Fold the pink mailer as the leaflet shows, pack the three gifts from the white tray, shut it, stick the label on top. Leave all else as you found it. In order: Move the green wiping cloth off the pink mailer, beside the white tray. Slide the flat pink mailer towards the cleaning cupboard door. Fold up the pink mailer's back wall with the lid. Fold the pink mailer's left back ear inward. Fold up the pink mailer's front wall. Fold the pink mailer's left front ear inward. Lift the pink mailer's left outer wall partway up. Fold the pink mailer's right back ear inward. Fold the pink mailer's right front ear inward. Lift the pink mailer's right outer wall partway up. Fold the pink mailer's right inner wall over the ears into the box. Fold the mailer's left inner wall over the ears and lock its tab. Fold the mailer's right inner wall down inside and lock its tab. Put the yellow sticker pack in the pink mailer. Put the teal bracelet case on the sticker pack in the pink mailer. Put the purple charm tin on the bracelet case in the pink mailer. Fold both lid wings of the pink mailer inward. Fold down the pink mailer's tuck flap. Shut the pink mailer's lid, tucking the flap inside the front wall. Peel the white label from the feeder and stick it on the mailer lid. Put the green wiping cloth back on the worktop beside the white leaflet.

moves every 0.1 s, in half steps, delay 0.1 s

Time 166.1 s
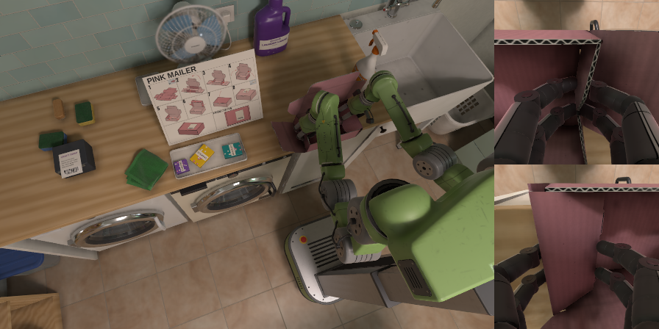C568 R614762413483598508407487465054t518461646i518531646m482530646r482459646e664717344 L570769396491599506405494469000t519509645i518495646m482496646r482509646e582724317

Rt500504500i500499500m500499500r500503500 Li499510495m499511495r499486494
R498504499501500498500t500508500i500494499m500494499r500509500 Li499510496m499511495r499486494
R499504502501500496500t500512499i500488498m500488498r500515499
R501506503t500514498i500483496m500485497r500518498
R502506501m500489497 Li499511496m499511495r499486494
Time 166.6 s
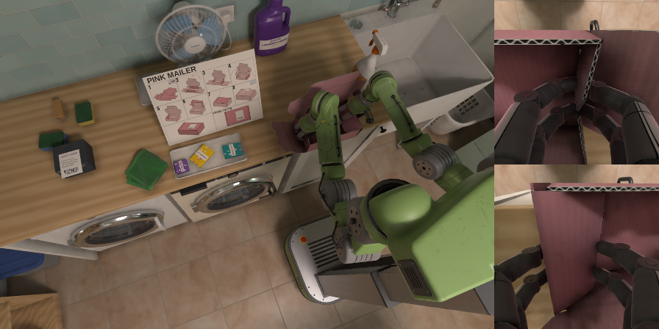C568 R614763414485598509407489465048t518464647i518528646m482525645r482463646e663717344 L570769396491599506405494469000t519509645i518495646m482496646r482509646e582724317

R500506500501500498500t500513497i500483495m500490497r500516497
R500508500502500494500t500511498r500514498
R500508500502500494500m500490497
R502512501498502493500i500481494r500512498
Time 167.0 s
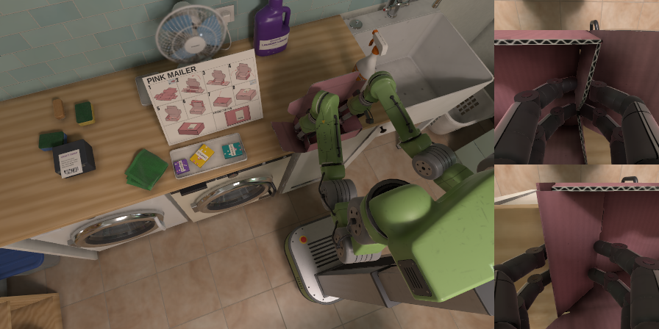C568 R615763414488599510407492465043t518469645i518528646m482521644r482468646e663718344 L570769396491599506405494469000t519509645i518495646m482496646r482509646e582723317

R504516501498502493500
R506520502500502494500
R506524502498502493500
R507526505497502490500i500484495m500490498r500513497
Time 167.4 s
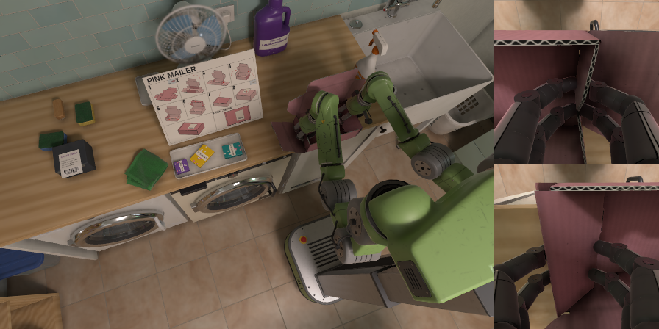C568 R615764414491599511406495465042t518469646i518527646m482522644r482468646e662717345 L569769396491599506405494469000t518508645i518495646m482496646r482509646e582723317

Li499511495m499511495r499486493
Li499511495m499511495r499486493
R508526503 Li499511495m499511495r499486494
R508526503498500495500
